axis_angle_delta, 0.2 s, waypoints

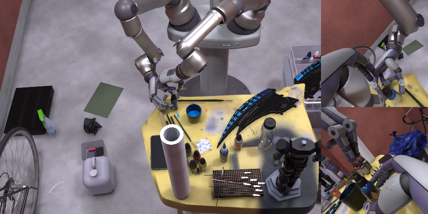R 548 -123 49, 30 92 -26, 95 -30 5, 42, tips 17 23 136, 25 81 138, 5 82 137, -11 30 87. L 551 -119 148, 1 0 -100, 12 99 1, 40, tips 17 -23 137, 25 -80 138, 5 -80 138, -11 -30 88. Camera 1478 159 1423, -53 -20 -82, -19 98 -11

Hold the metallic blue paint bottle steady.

right position: 0.0 0.1 0.0; rotation: 0.90 0.38 -0.22 0.2; gripper: 3.5; thumb: 0.0 0.4 0.0; index: 0.0 -0.4 0.0; middle: 0.0 -0.4 0.0; ring: 0.0 0.0 0.2
left position: 0.0 0.0 0.0; gripper: 4.0; thumb: 0.0 0.0 0.0; index: 0.0 0.0 0.0; ring: 0.0 0.0 0.0
